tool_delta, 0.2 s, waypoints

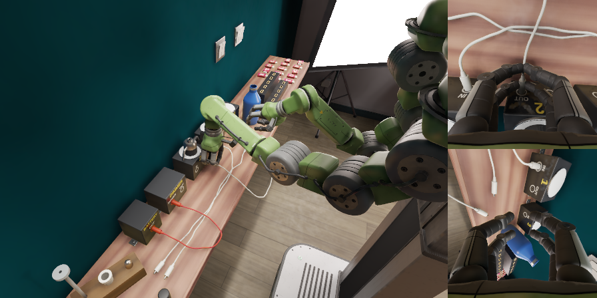R 135 618 835, -52 71 47, -76 -63 11, 25, tips 18 -21 147, 18 20 147, -18 21 147, -18 -21 147. L -31 720 709, -2 100 1, -38 0 -92, 0, tips 19 6 143, 18 -4 142, -18 -11 145, -18 11 145. Base. Camera 766, 1 68 74, 100 -2 0

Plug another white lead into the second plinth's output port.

R501500499500500500499t500500500i500500500m500500500r500500500 L500500500500500500511t500512503i500487504m500494501r500506501 B500500500
